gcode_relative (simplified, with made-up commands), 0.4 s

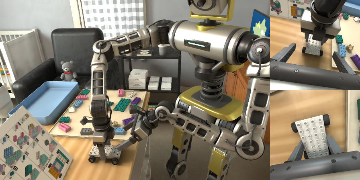R 474 -151 30, 0 0 -100, -75 -66 0, 63. L 418 -88 110, 51 -57 -64, -75 -66 0, 110. Base. Camera 787 502 686, -53 -71 -47, -78 62 -6

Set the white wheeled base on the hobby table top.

T1 G91 G1 X-0.5 Y0.2 Z-0.3 A0.1 B0.1 C-0.1 S77.6
